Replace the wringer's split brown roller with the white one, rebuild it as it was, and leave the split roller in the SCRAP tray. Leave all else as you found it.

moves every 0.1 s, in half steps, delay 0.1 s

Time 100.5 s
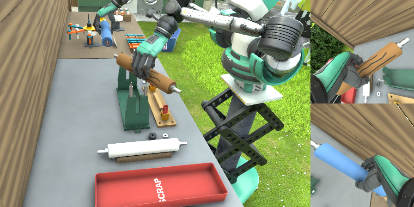C534 R448601554501600501402501478041t515517624i521572625m504573625r487573622l473571609e543565605 L500598442500600501572499569041t517481624i521425626m504425625r487425622l472429609e592550416

L530502394500466500500e533516468
L530508394498466500500e528518471
L529516396498464500500e522532470
L529526400498464500500
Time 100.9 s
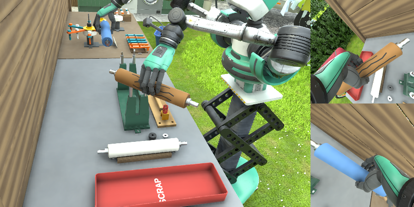C534 R448601555501600501402501478041t515517624i521572625m504573625r487573622l473571609e543565605 L506600420501600501553499585041t516481624i521425625m504425625r487425622l473429609e599553409

L528540404500462498500t499464488r501505499
L527550409500462500500
L525560417498464500500e504540480
R504492501 L521570425498464500500e499542484
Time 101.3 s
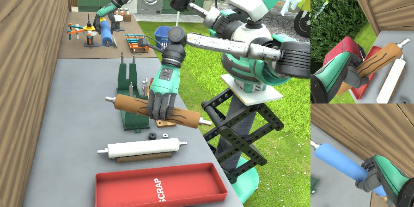C534 R448600554501600501402501478041t515517624i521572625m504573625r487573622l473571609e543565605 L511610400501600501529499596041t516481624i521425625m504425625r488425622l473428609e602560403

L520578431498464500500e494532491
L517582436498466500500e491536492
L518582440500466500500t498465488e489544492
L517582444500468500500e482540496
